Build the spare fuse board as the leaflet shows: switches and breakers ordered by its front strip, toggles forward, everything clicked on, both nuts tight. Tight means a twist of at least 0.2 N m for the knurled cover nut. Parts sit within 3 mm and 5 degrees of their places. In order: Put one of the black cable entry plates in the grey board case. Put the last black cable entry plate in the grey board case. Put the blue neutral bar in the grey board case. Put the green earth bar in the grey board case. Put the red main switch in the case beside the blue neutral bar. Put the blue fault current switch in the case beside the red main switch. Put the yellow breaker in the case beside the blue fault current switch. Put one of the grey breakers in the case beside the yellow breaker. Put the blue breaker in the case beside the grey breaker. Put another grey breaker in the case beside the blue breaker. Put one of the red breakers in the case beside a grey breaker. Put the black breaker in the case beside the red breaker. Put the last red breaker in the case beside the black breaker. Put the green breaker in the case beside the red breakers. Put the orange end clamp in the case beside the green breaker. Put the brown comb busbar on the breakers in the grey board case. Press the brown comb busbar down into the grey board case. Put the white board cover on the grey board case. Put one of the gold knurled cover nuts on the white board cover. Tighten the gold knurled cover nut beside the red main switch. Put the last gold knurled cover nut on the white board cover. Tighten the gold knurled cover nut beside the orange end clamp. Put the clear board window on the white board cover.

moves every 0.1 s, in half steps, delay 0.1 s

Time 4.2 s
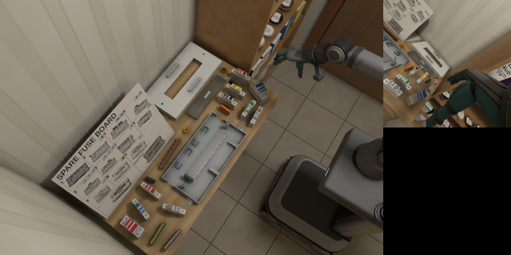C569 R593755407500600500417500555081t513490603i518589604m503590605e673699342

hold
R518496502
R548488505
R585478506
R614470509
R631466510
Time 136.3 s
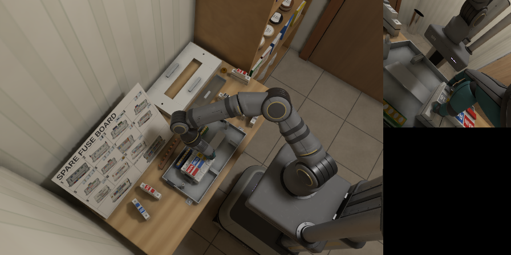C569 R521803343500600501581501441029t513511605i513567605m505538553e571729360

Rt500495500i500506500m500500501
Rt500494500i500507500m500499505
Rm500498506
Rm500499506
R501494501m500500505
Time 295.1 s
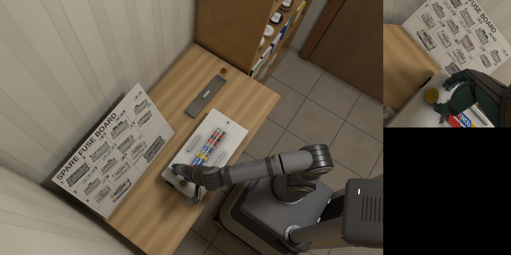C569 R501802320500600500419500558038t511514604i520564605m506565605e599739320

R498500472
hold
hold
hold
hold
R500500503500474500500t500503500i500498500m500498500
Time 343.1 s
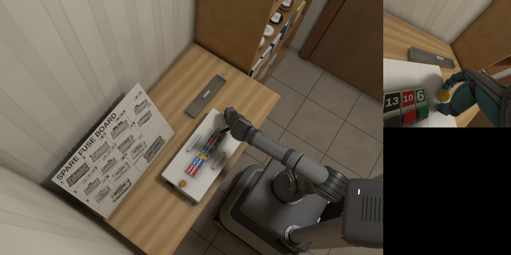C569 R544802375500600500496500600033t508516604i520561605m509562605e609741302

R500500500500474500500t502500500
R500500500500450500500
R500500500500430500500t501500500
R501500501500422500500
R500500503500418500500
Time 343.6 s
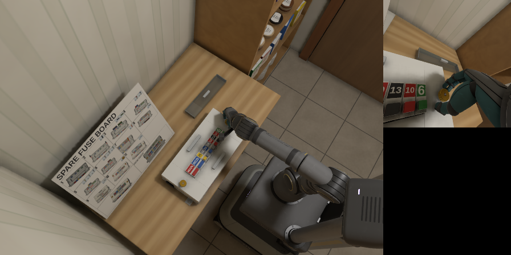C569 R544802375500600500476500597034t512516604i520562605m506563605e612741301

R499500501500418500500
R499500501500416500500
R500500503500416500500
R501502501500416500500
R500500503500416500500
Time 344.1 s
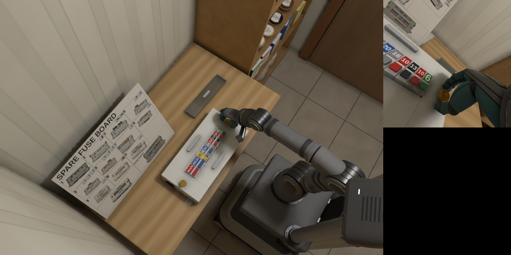C569 R544802375500600499428501569034t512516604i520562605m506563605e621741307

R500500503500416500500
R499500501500420500500
R499500501501442501500
R499500501501466501500
hold
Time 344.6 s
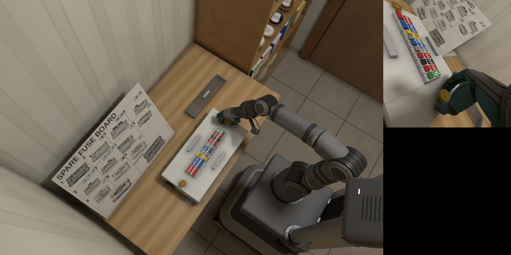C569 R544802375501600500403501523034t512516604i520562605m506562605e623740316

hold
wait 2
Rt500503500i500498500m500498500
Rt500505500i500495500m500495500
hold
Rt500504500i500495500m500495500
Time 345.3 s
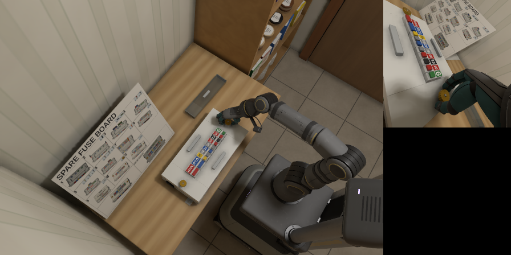C569 R544802375500600500401500517030t512518604i520561605m506561605e622740317

Rt500504500i500495500m500495500
Rt500504500i500495500m500495500
Rt500499500i500495500m499500500
Rt501505499i500498499m500497499
Rt502518494i499492497m499492496
Rt503529488i498487495m499486494
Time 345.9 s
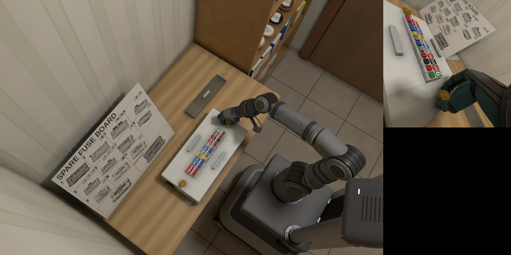C569 R544802375500600500401500517020t513522604i520554605m505555605e622740317

R501500501500502500500t502524492i498490497m499489496
R499500501500514500500i498489496
R499500501500528500500
R499500501500540500500t504523492
R498500504500546500500t505523491m500489495
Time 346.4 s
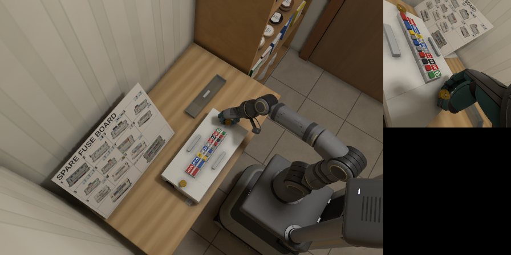C569 R544802375500600500403500525018t511524604i519553605m504554605e623740316

R498500504500548500500t506527489i499487495m500487494
R500500506500548500500t505528489
R500500506500548500500t503530487i498487495m500485493
R500500506500548500500
R500500506500548500500m500484493
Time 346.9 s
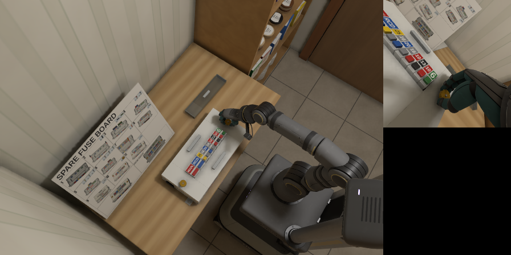C569 R544802375500600500417501556015t511525604i520550604m505555605e623741310

R501500507500548500500t505530486
R503500506500550500500
R504500507500550500500
R504500507500550500500t510530486i498490496m497483492
R504500507500548500500
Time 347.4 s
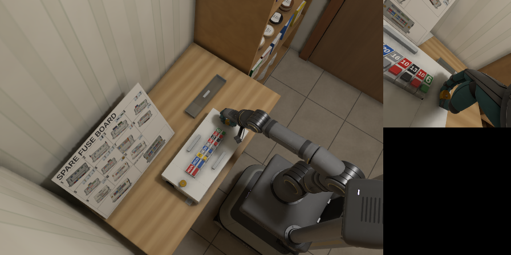C569 R544802375500600500437500578015t507525603i520549604m508556605e620741306

R505500509500536500500
Rt514530486m497481491
hold
hold
Rt516531486i497492497
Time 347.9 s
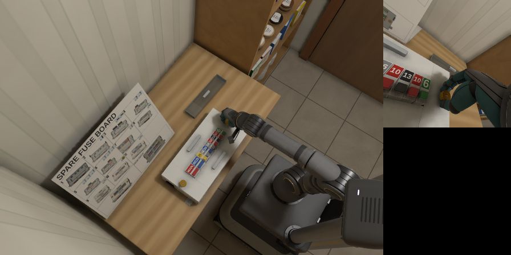C569 R543802375500600500451500587014t506525603i521548603m507556605e617741303

hold
Rt513524491i498493498m499485494
Rt504509498i499496499m500495499
Rt499500500i500499499m501501500
Rt499499500i499500499m500502500
Rt500499499i499501499m500503499
Rt500498500i499501500m500503500
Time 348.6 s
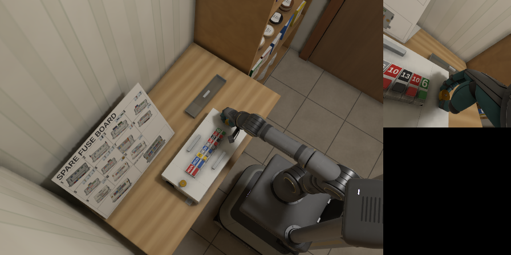C569 R544802375500600500452500588018t506523604i522551604m506557605e617741303

Rt501494500i500504500m500506500
Rt504492500i500508500
Rt505495500i499510500
Rt505498501i498507501m499503501
R499500501500496500500i499503501m499502500
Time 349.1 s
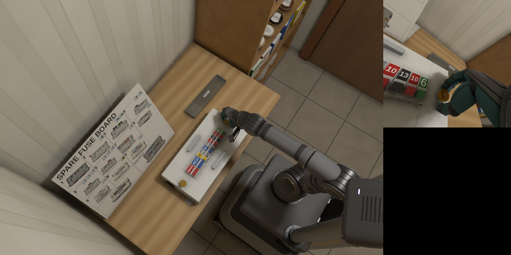C569 R544802376500600500453500588033t509516604i521559604m506563605e617741303

R499500501500474500500
R500502500500450500500t501501500i500499500
R500502500499430499500m500499500
R501502501500422500500m500498500
R500502503500418500500
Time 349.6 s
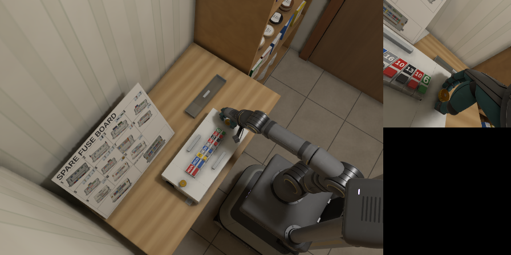C569 R544802375500600500436500577034t513517605i520562605m505564605e620741305

R500502503500416500500m500498500
R500502503500416500500
R499500501500420500500
R499500501500442500500
R499500501500466500500
